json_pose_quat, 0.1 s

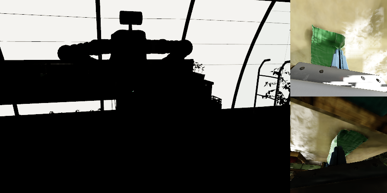R 728 -26 899, 50 14 -85, -49 86 -15, 2. L 921 -26 901, 0 10 -99, 0 -99 -10, 2. Base. Camera 2050 -315 1282, -95 22 -23, 22 97 1
{"right": {"position": [0.728, -0.026, 0.899], "rotation": [0.271, -0.268, 0.925, -0.005], "gripper": 0.002}, "left": {"position": [0.921, -0.026, 0.901], "rotation": [0.051, -0.999, 0.001, 0.001], "gripper": 0.002}, "base": [0.000, 0.000, 0.000]}

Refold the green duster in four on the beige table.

{"right": {"position": [0.727, -0.008, 0.898], "rotation": [0.259, -0.280, 0.924, -0.042], "gripper": 0.000}, "left": {"position": [0.922, -0.008, 0.901], "rotation": [-0.001, -1.000, 0.001, 0.001], "gripper": 0.000}}
